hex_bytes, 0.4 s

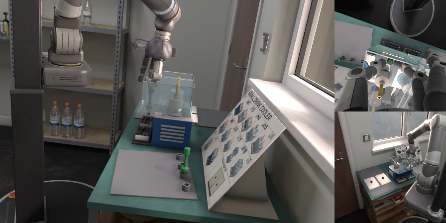R -29 278 1175, -10 99 -2, -21 0 98, 19, tips 0 -23 175, 30 96 175, 0 19 178, -30 97 176. Base. Camera 507, 3 31 95, 99 -11 0

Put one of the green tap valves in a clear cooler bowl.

8037FB7E2800800800D578007EF7FF80080080080081D7F9800800800800800800
